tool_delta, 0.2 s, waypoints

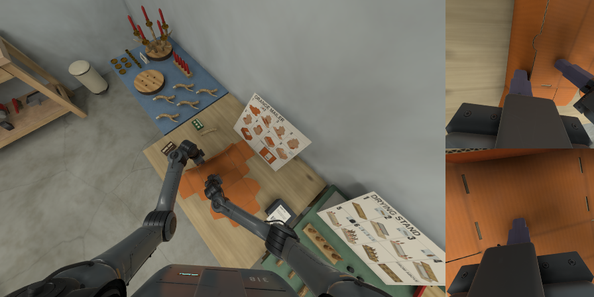R -52 946 176, -2 86 51, 85 -25 46, 0. L -128 893 258, 21 98 -6, 51 -16 -84, 0. Base. Camera 965, 0 93 36, 100 0 0

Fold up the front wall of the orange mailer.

R495498509501500500501 L503479478512500501540 B500500500
